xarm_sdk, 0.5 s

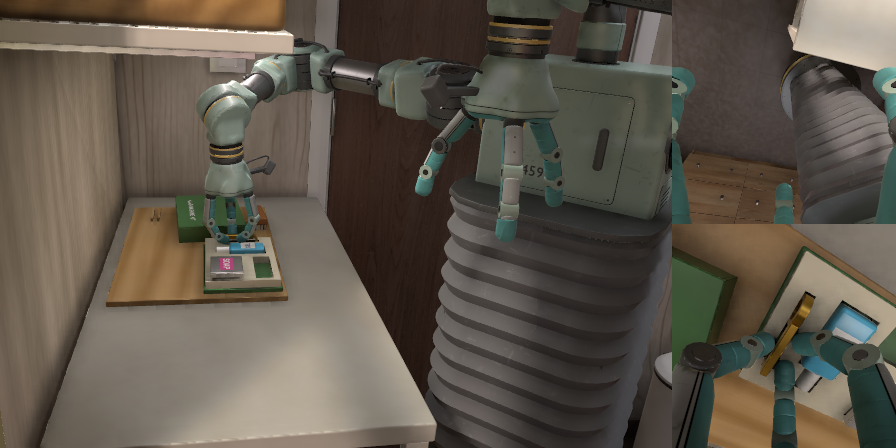R 262 -538 48, -10 0 -100, 70 72 -7, 18, tips 0 -18 147, 14 8 146, -14 9 146. L 452 26 294, 0 0 -100, 0 -100 0, 142, tips 0 82 147, 71 -41 147, -71 -41 147. Base. Camera 1067 247 488, -78 -53 -34, -58 81 6
right.set_servo_cartesian([261.6, -538.4, 47.9, -176.1, -4.0, 135.6])
right.set_gripper_position(108)
right.move_thumb(0.0, -17.7, 146.7)
right.move_index(14.4, 8.2, 146.2)
right.move_middle(-14.2, 8.8, 146.1)
left.set_servo_cartesian([451.7, 25.7, 293.7, -179.9, 0.1, 0.0])
left.set_gripper_position(850)
left.move_thumb(0.0, 82.0, 146.6)
left.move_index(71.1, -41.1, 146.5)
left.move_middle(-71.1, -41.0, 146.5)
base.move(0.0, 0.0, 0.0)

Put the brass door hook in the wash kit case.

right.set_servo_cartesian([250.3, -551.2, 70.8, -176.7, -4.0, 139.4])
right.set_gripper_position(125)
right.move_thumb(0.0, -19.1, 146.8)
right.move_index(17.0, 10.1, 146.2)
right.move_middle(-16.7, 9.9, 146.4)
left.set_servo_cartesian([451.5, 25.8, 293.8, -180.0, 0.1, 0.0])
base.move(0.0, -0.1, 0.0)
